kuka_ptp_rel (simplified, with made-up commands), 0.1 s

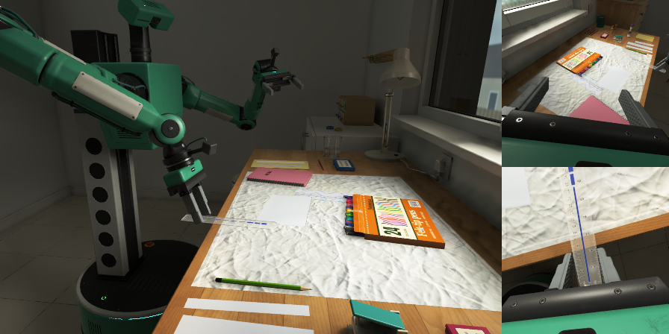R joints 19 112 -45 128 -105 41 43, 409 -520 786, 36 -5 -93, -10 -99 1, 37. L joints 60 34 -37 119 -109 63 -1, 583 36 1048, 46 -81 -36, -89 -44 -15, 110. Torso joints 479. Camera 615 -1212 1102, -12 95 -27, 99 13 0

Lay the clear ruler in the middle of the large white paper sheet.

R: PTP_REL {A1 -0.01, A2 -0.06, A3 0.18, A4 -0.09, A5 0.16, A6 0.15, A7 -0.11}
R: GRIP(34.9)
